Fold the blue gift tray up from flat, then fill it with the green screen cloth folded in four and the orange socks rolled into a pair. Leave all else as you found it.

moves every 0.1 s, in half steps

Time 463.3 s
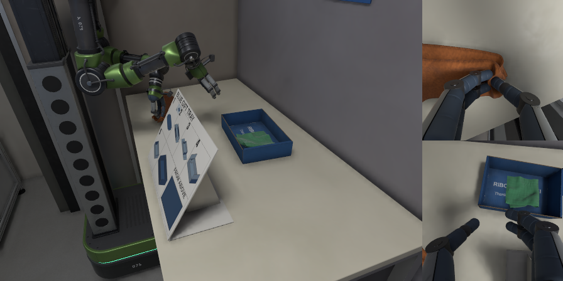C532 R497606514547587516545491411042t500470645i512529647m488529646e396577485 L432648550501600498468499405000t500506645i512491647m488491646e357577595

L534498487500486500500
L533498489500484500500
L533496489500484500500
L533496491500484500500
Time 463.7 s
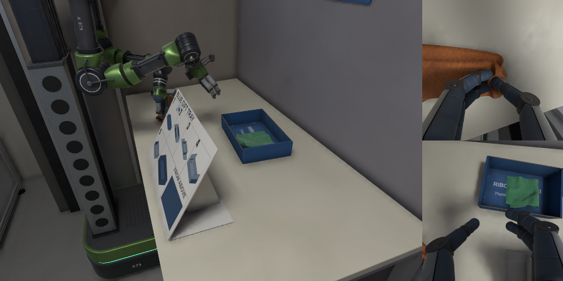C532 R497606514547587516545491411042t500470645i512529647m488529646e396577485 L438648548500600498476498403000t500505645i512491647m488491646e361577594

L533496491500484500500
L533496491500484500500
L535496491500484500500
L533496491500484500500
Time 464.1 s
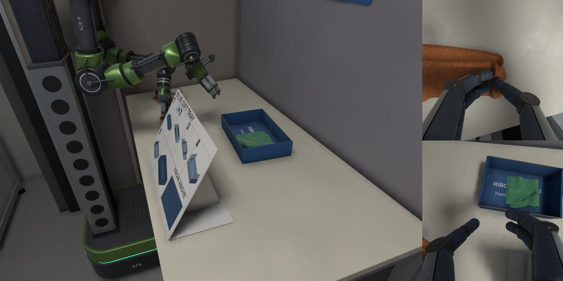C532 R497606514547587516545491411042t500470645i512529647m488529646e396577485 L442648547500600498483498401000t500505645i512491647m488491646e365578593

L526498493500486500500
L518498494
hold
L502498498
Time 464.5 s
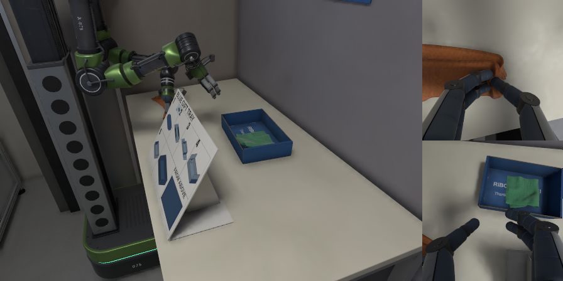C532 R497606514547587516545491411042t500470645i512529647m488529646e396577485 L447647546500600498490498400000t500505645i512491647m488491646e368578592

hold
hold
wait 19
L498498502496498499500
L498494502492498498500
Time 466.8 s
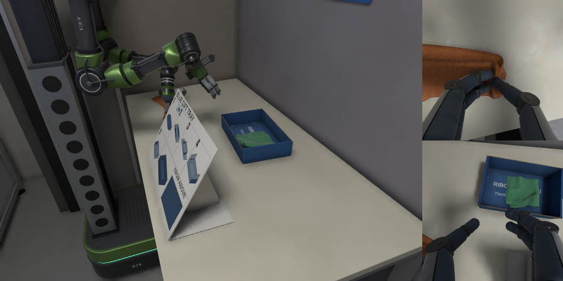C532 R497606514547587516545491411042t500470645i512529647m488529646e396577485 L447647546500600498491498400000t500505645i512491647m488491646e368578592

L499488506486498499500
L498484508479496502500
L498480510475496503500
L498480510473496502500
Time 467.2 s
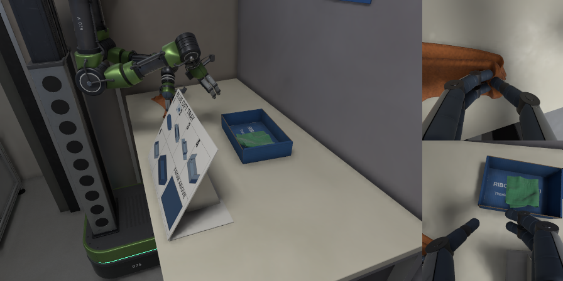C532 R497606514547587516545491411042t500470645i512529647m488529646e396577485 L447645547500599487493487401000t500505645i512491647m488491646e366578592

L499480512471496502500
L499484514471496500500
L498488518471494500500
L498492520471494500500
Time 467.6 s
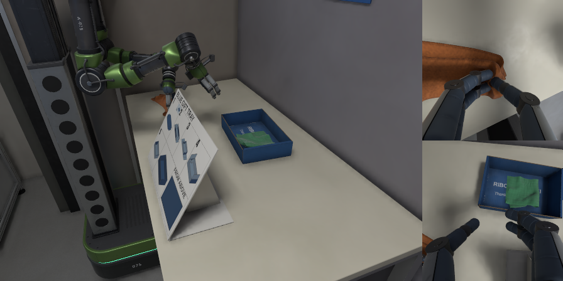C532 R497606514547587516545491411042t500470645i512529647m488529646e396577485 L447643549500596472495472404000t500505645i512492647m488491646e364578591

L498494520471494502500
L498494520471494502500
L498496520471494502500
L497498522471496500500
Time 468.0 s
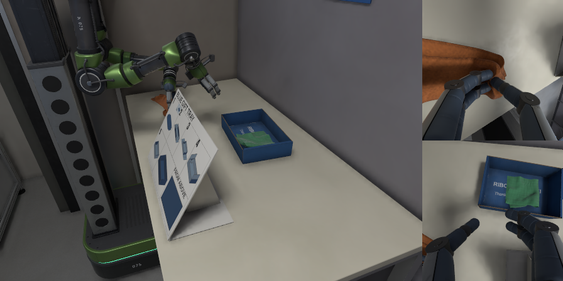C532 R497606514547587516545491411042t500470645i512529647m488529646e396577485 L447642551500590457498457410000t500505645i512492647m488492646e364578590

L497504522471498500500
L499508522469498500500
L499512522469500500500
L499514522469500500500
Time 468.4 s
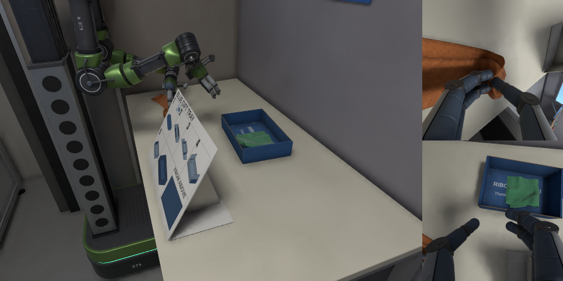C532 R497606514547587516545491411042t500470645i512529647m488529646e396577485 L447643554500582443499443418000t500505645i512492647m488492646e366578590

L500516520471500500500
L498518520471500500500
L498522518475500501500
L497522516480500500500
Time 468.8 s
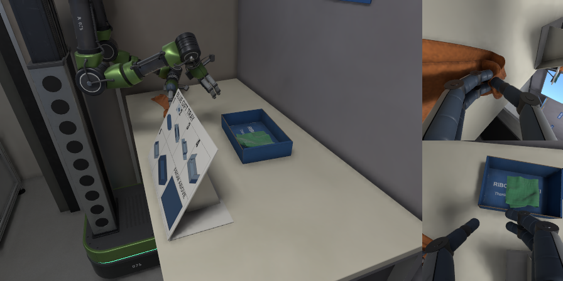C532 R497606514547587516545491411042t500470645i512529647m488529646e396577485 L447646557500573431499431427000t500505645i512492647m488492646e372578590

L497520512485500501500
L498514510490500500500
hold
L500504502496500499500
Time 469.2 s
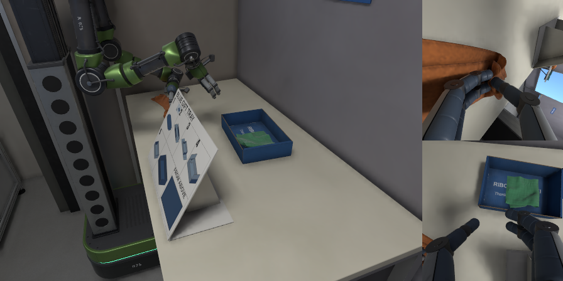C532 R497606514547587516545491411042t500470645i512529647m488529646e396577485 L447648559500568427499427432000t500505645i512492647m488492646e376578591

hold
L498500500
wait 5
L496500501
hold
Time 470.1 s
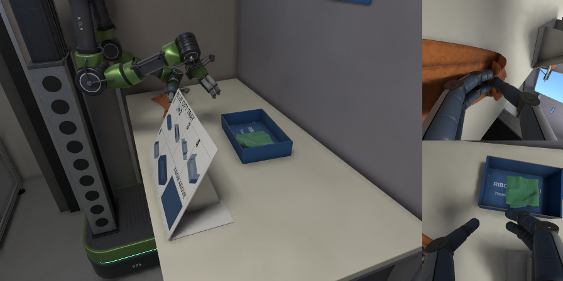C532 R497606514547587516545491411042t500470645i512529647m488529646e396577485 L447648559500568427499427432000t500505645i512492647m488492646e376578592

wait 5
L500500502
L499500504
L499500512498500500500
L499500516496500499500
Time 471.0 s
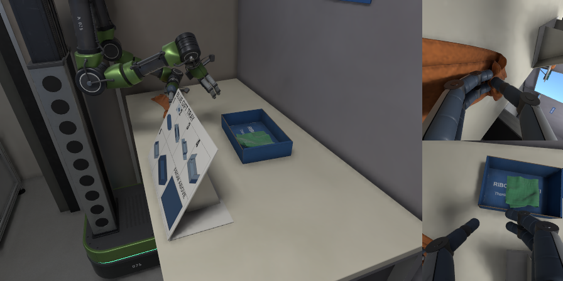C532 R497606514547587516545491411042t500470645i512529647m488529646e396577485 L447648559500568427499427432000t500505645i512492647m488492646e377578592

L499502522
L499502522496500499500
L498502520
L497502514498500502500
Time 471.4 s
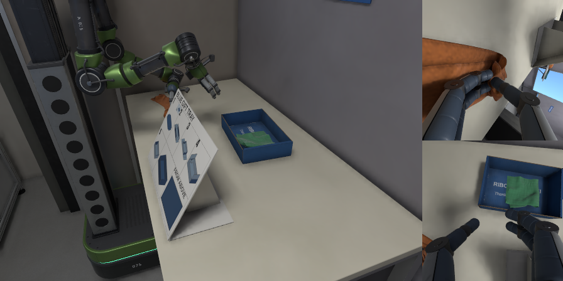C532 R497606514547587516545491411042t500470645i512529647m488529646e396577485 L447649563500566425499425434000t500505645i512492647m488492646e379578593

L498500508
hold
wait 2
L498498500t500487493i500511495m500510496
L498496498t500498497i500502498m500502498
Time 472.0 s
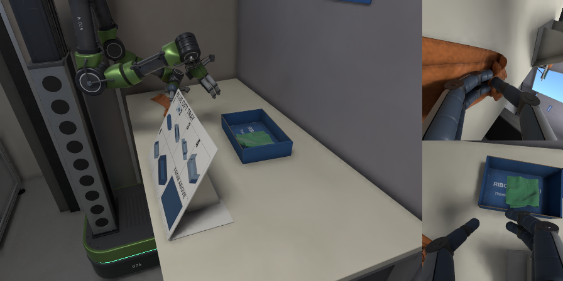C532 R497606514547587516545491411042t500470645i512529647m488529646e396577485 L447649564500566425500425434000t500505645i512492647m488492646e379578593

L498494498t500510500i500493500m500493500
L499494496t500514500i500489500m500489500
L499494496t500515501i500488500m500488501
L497494495t500508501i500493501m500493501
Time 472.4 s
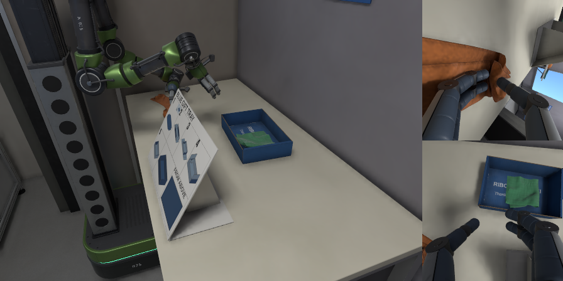C532 R497606514547587516545491411042t500470645i512529647m488529646e396577485 L447648563500566425500425434017t500518645i512484646m488484646e379578593

L497494497
L498494498
Lt500499500i500499500
hold
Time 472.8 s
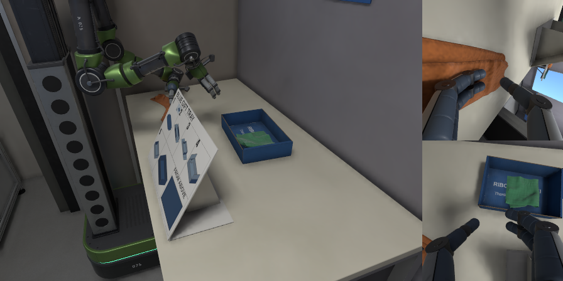C532 R497606514547587516545491411042t500470645i512529647m488529646e396577485 L447647563500566425500425434023t500521646i512481647m488481647e378578592

Li500500499
Lm500501500
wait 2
L497498497502502498500t500502500i500499501m500498500
L497496495506502499500m500498500
L494492489515506499500
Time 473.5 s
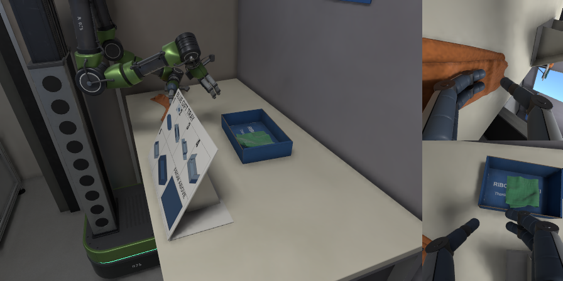C532 R497606514547587516545491411042t500470645i512529647m488529646e396577485 L447647563499567426499426433025t500522646i512480647m488480647e378578592

L495488485523508499500
L494486480529510498500
L492484480533510497500
L492486478535510497500
